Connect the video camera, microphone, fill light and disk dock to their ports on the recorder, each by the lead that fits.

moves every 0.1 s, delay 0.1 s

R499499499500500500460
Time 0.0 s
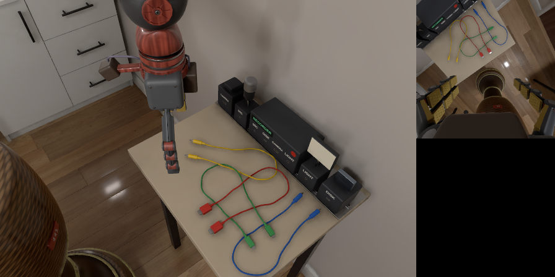C551 R482623344499600500506500400132e403486327

R505505500500498500460
R516515502500495500460
R528527504500492499500
R537537506500490499460
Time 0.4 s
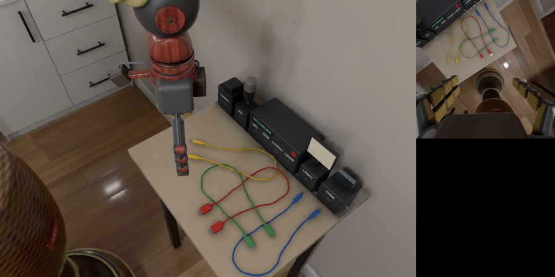C551 R489630345499600500513500401121e412491329

R540541507500489499460
R541541507501489498460
R540540507501488498460
R540540507501488498460
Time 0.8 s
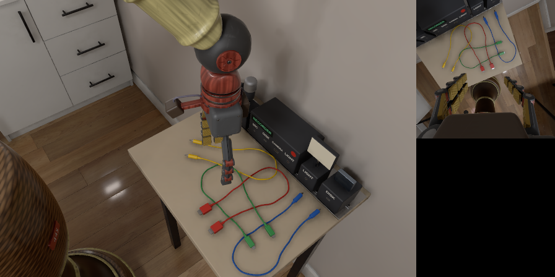C551 R507649349499600500530500405085e434505334

R540541507501488497460
R541541507501488497460
R542541507500488498460
R542540507500489498500
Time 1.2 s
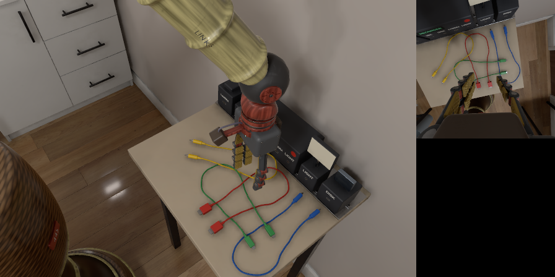C551 R525668353500600500546500411048e452523337

R542540507501488498500
R541540507501488497500
R542540506501488497500
R542537507501488498500
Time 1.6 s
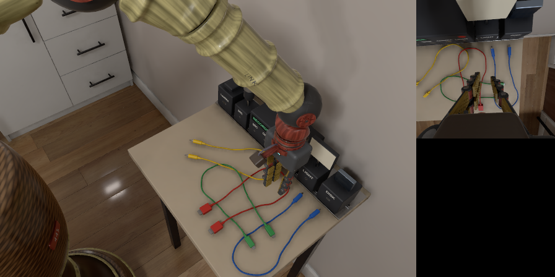C551 R544686357501600501561501421027e466546340

R534532505501490498500
R521525503501494498500
R509514501
R502503500500499498500
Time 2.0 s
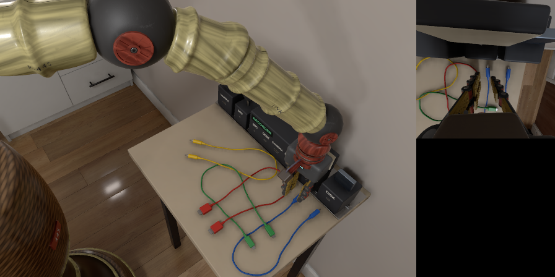C551 R554699359501600502569501427027e472562340

hold
hold
hold
hold
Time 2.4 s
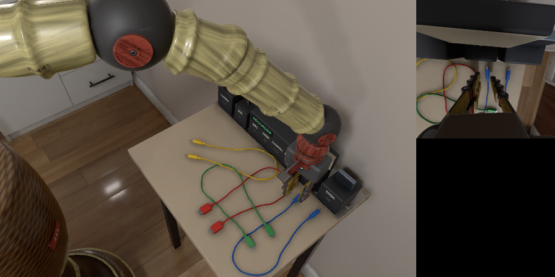C551 R554699359502600502569500428027e472562341

hold
R499497498
hold
hold
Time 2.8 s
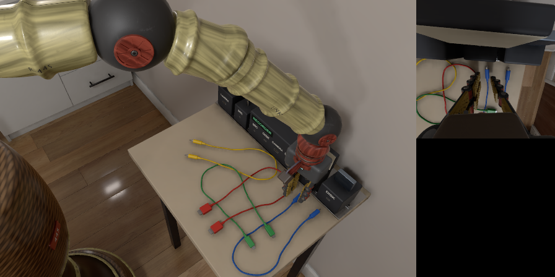C551 R554698359502600502569500428027e472562340

hold
R499505496
R500512494
R500513495500499500500
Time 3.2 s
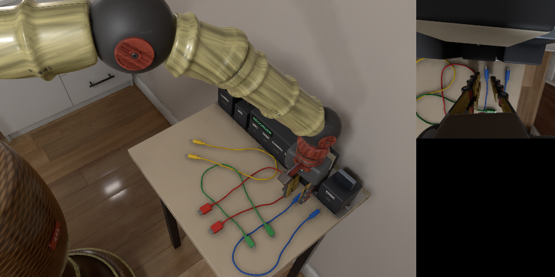C551 R554702358502600502569500428027e472564340

R500508498500499499474
R498504499
hold
R499499499
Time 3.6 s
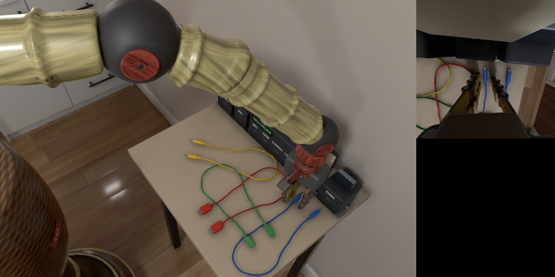C551 R554704357503600502570500428027e473566340

hold
hold
hold
hold
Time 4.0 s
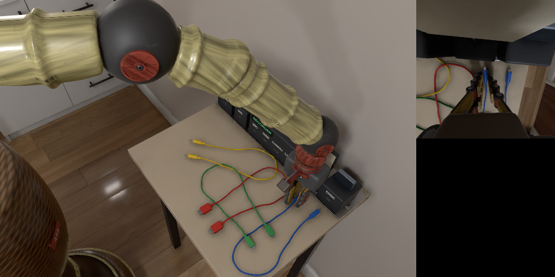C551 R555705357503600502570500428011e473567340

hold
hold
hold
R498497499
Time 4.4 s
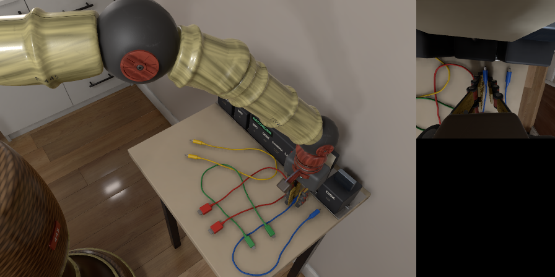C551 R555705357503600502570500428010e473567340

hold
hold
hold
hold
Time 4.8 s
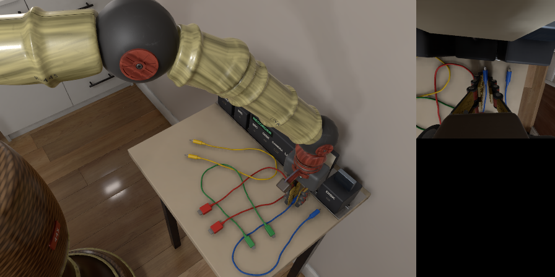C551 R554705357503600502570500428010e473566340

R495486502501501500500
R489473506501502500500
R480463514500504500500
R470465521500506501500
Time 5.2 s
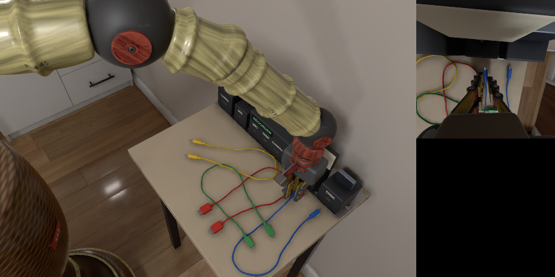C551 R550696360503600503567500426010e469556341

R466481527500507501500
R468501528500507501500
R485513524500505501500
R505511518
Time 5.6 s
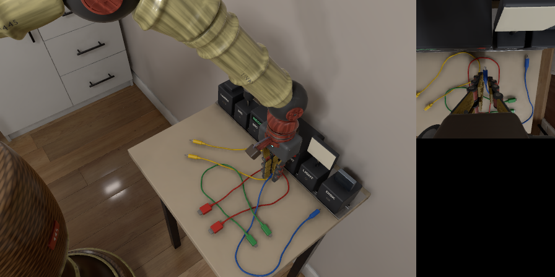C551 R538694372503600502560499420010e464549349

R511506511
R507501505
R502497501
hold
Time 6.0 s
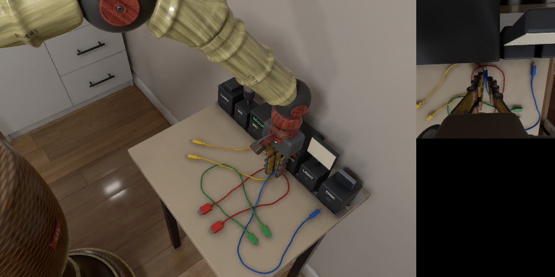C551 R542696375502600502560500420010e466554350

hold
hold
hold
hold
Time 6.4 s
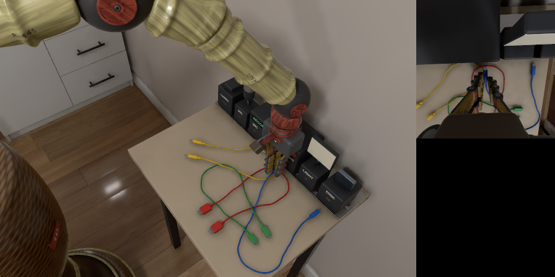C551 R542696375503600502560500420010e466554350

hold
R500498499
hold
hold
hold
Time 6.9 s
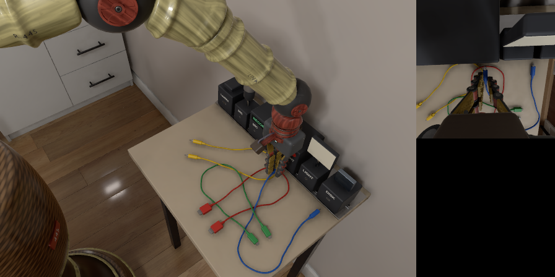C551 R542696375503600502560500420010e466554350

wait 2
R501498503
R503499507500499500500
R503499506
R502499503
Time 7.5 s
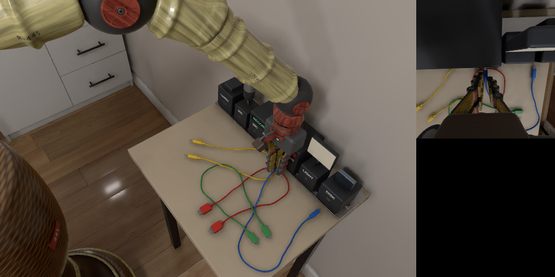C551 R544696378502600502561500421010e466556352

R504497502
R504497502
R504497503501500499500
R505496504
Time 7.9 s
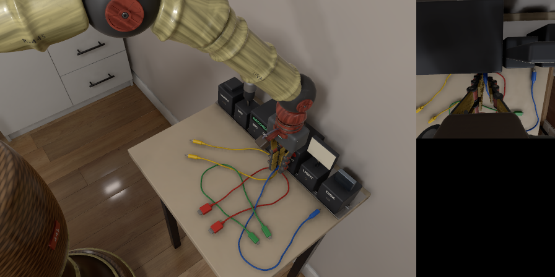C551 R545696379502600502561500420010e467557352

hold
R505495503
R505495503
hold
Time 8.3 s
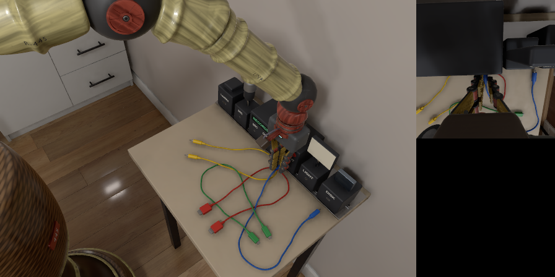C551 R546696379502600502560500420010e467558352

hold
R506494505
R509494507502500497500
R511493509
R512492509
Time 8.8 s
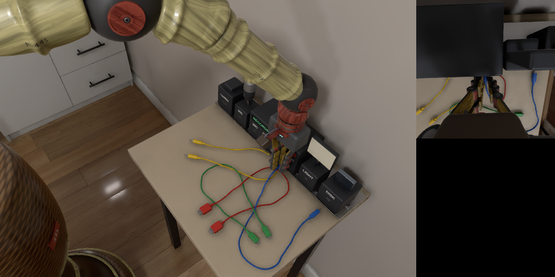C551 R546696380502600502560500420010e468559353

R511492508
R510492507
R503495502502500497500
R496498497501500498500
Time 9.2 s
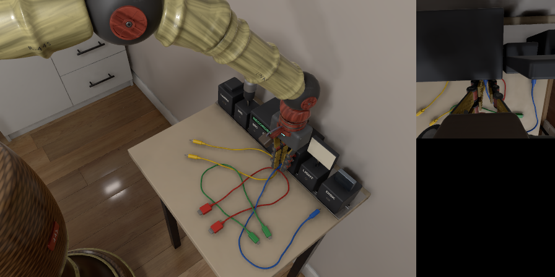C551 R547696380502600501560500420010e468560353

R495498497
R495498497
hold
hold
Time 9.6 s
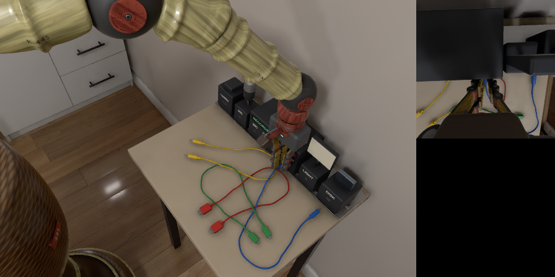C551 R547696380504600502560499420010e467558353

R496498498500499501513
hold
R496498498500500501500
hold
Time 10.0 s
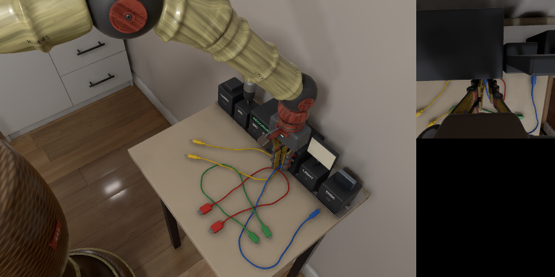C551 R547696380503600502561500421013e467558352

hold
R500497498500500500504
R498488493
R497480485
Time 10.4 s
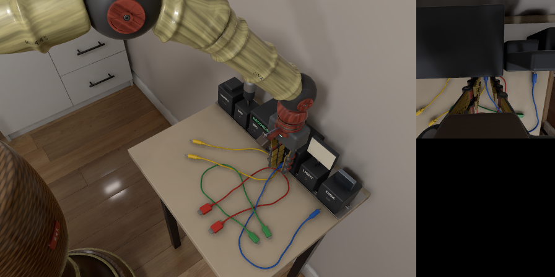C551 R546696379503600502560500420026e467556352

R507482471
R518492458500499500500
R527499452
R528502452
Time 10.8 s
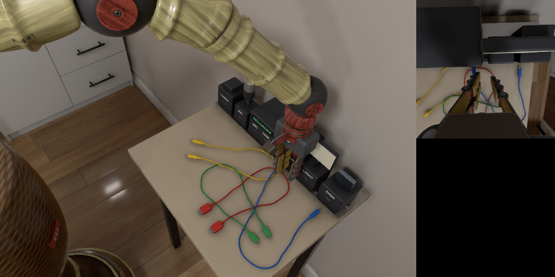C551 R551690365503600502561500421026e470556342

R526507456500499500500
R521512461
R513516474
R506516487
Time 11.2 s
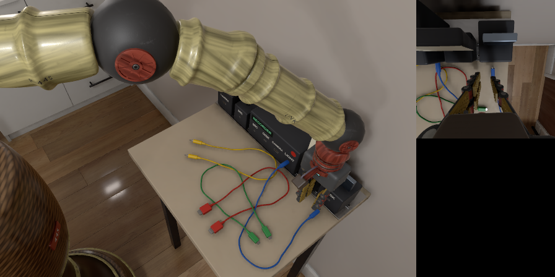C551 R563695348502600503562501422026e475567333

R501509496
R499502499
hold
hold
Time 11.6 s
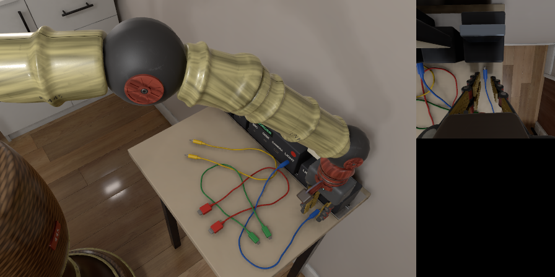C551 R564699346502600502562500422026e475570333

hold
R498506499
R497512499
R497513499
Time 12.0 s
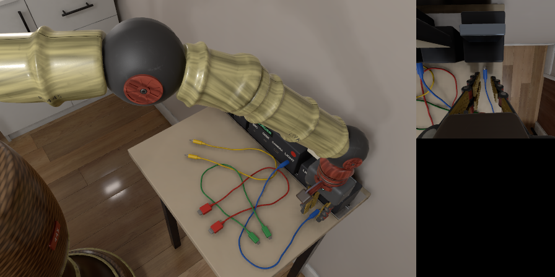C551 R564702346502600502562500421026e476572333

R499507499500500499474
R498503499
R498501499
hold
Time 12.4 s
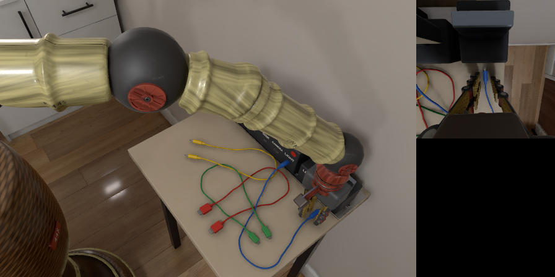C551 R564705346503600502562500422026e476573333

hold
hold
hold
hold
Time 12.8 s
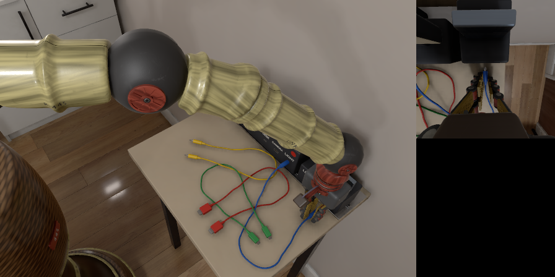C551 R564705346503600502562500421011e476574333

R499500499
hold
hold
R496488501
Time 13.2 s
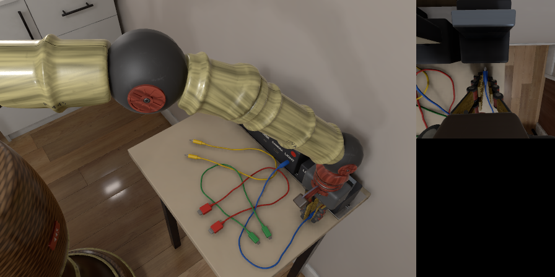C551 R564705346503600502562500421010e476574333

R491476505
R483464512500501500500
R474464518
R469480524500501501500
